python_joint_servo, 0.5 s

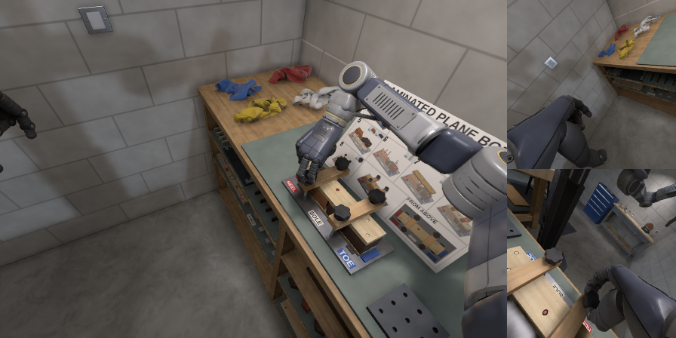R joints 25 85 -79 47 115 -106 -104, 526 -154 141, -1 2 -100, -66 75 2, 23, tips 6 28 123, 25 62 124, 7 70 125, -10 43 56, -22 42 51. L joints 89 97 -49 103 95 -92 18, 402 381 342, 0 0 -100, -100 0 0, 44, tips 15 -6 124, 15 -87 125, 6 -44 74, -10 -40 66, -21 -39 59. Torso joints 590. Base. Head 0 46. Camera 113 -1 593, 69 0 -72, 0 -100 0
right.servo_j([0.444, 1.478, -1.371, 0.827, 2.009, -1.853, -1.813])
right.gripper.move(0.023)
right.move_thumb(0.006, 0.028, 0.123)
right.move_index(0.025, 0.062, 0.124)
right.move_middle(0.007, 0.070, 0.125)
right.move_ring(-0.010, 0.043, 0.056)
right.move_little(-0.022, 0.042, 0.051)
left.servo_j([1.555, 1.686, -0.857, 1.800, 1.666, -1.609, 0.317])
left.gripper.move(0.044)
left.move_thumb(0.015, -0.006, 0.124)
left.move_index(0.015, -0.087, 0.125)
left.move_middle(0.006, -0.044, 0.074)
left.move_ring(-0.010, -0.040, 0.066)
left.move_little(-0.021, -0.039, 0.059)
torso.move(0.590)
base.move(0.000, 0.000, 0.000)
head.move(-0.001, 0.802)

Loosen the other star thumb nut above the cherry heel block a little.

right.servo_j([0.479, 1.468, -1.354, 0.884, 2.000, -1.774, -1.668])
right.gripper.move(0.031)
right.move_thumb(0.007, 0.024, 0.123)
right.move_index(0.026, 0.068, 0.125)
right.move_middle(0.008, 0.075, 0.125)
right.move_ring(-0.010, 0.044, 0.056)
right.move_little(-0.021, 0.041, 0.051)
left.servo_j([1.554, 1.686, -0.859, 1.799, 1.665, -1.609, 0.315])
left.move_index(0.015, -0.087, 0.126)
left.move_ring(-0.010, -0.040, 0.065)
